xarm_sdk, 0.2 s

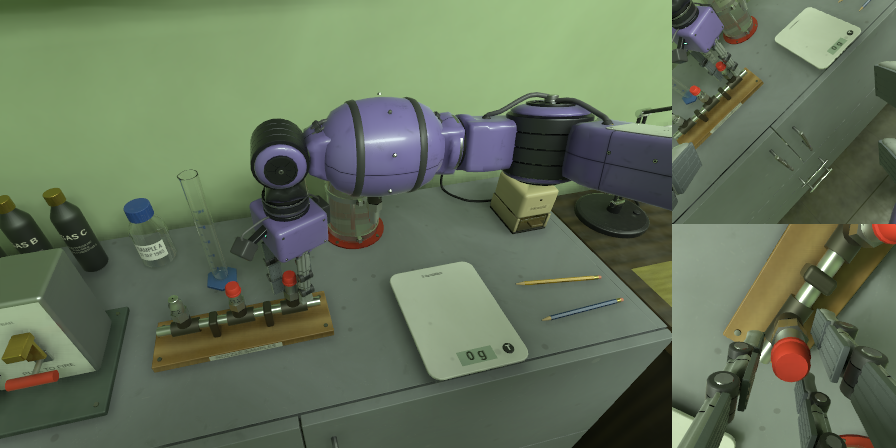R 630 -181 955, 0 0 -100, 92 -39 0, 33. L 384 120 1203, 22 -75 -63, -98 -18 -13, 128. Camera 334 137 1456, 42 -62 -66, -84 -54 -3
right.set_servo_cartesian([630.1, -180.9, 954.6, 179.7, 0.1, 66.8])
right.set_gripper_position(221)
left.set_servo_cartesian([384.2, 120.0, 1202.8, -168.1, -50.1, -88.9])
left.set_gripper_position(850)

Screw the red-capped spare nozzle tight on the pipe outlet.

right.set_servo_cartesian([633.7, -181.7, 954.6, 179.7, 0.1, 78.8])
left.set_servo_cartesian([384.3, 120.2, 1202.7, -168.1, -50.1, -88.9])
